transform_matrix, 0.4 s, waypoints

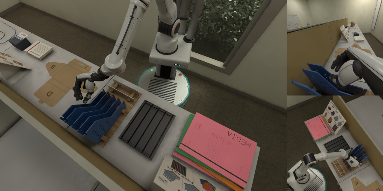R 659 -375 206, 63 -22 -74, -30 -95 3, 19, tips 21 46 177, 34 87 178, 9 86 178, -14 57 94, -31 55 84. Base. Camera 929 84 874, -47 -17 -86, -25 97 -5
matrix: 0.712 -0.299 0.635 0.659 -0.206 -0.954 -0.219 -0.375 0.671 0.025 -0.741 0.206; gripper: 0.019; thumb: 0.021 0.046 0.177; index: 0.034 0.087 0.178; middle: 0.009 0.086 0.178; ring: -0.014 0.057 0.094; little: -0.031 0.055 0.084
base: 0.000 0.000 0.000

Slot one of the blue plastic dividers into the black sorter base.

matrix: 0.718 -0.299 0.629 0.678 -0.209 -0.954 -0.214 -0.383 0.664 0.022 -0.747 0.180; index: 0.034 0.086 0.179; middle: 0.009 0.087 0.178; little: -0.030 0.055 0.084
